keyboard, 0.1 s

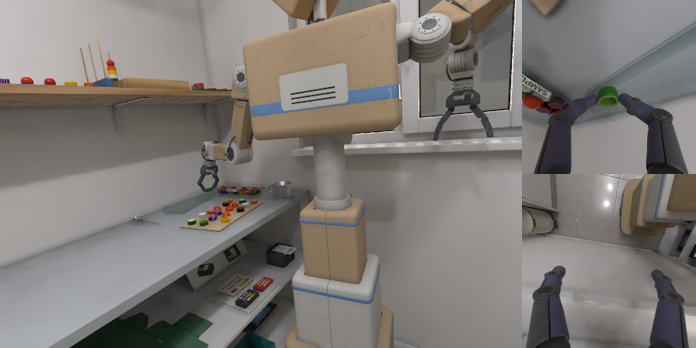R 662 119 931, 0 100 0, -88 0 48, 126, tips 0 -74 146, 0 74 147. L -317 306 1417, -26 91 33, -84 -4 -54, 30, tips 0 23 146, 0 -24 146. Base. Camera 381, -2 18 98, 99 12 0

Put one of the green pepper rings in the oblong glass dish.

R> a1 L> a17 f1 w19 i1 e5 j1 x15
